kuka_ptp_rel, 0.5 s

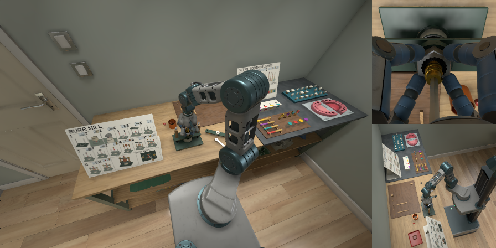R joints 44 -67 10 122 0 48 -23, 469 11 932, 0 0 -100, 69 72 0, 40, tips 0 -29 157, 30 0 157, 0 30 157, -30 0 157. Torso joints 594. Base. Head -15 50. Camera 15 143 1562, 62 -17 -76, -26 -97 0

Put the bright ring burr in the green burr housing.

PTP_REL {A1 -0.12, A2 0.15, A3 0.34, A4 0.01, A5 0.01, A6 -0.34, A7 -0.04}
GRIP(25.8)
SET_thumb({thumb_x 0.0, thumb_y -10.1, thumb_z 4.0})
SET_index({index_x 15.0, index_y -1.0, index_z 7.8})
SET_middle({middle_x 0.0, middle_y 16.8, middle_z 8.5})
SET_ring({ring_x -16.0, ring_y -1.0, ring_z 7.8})
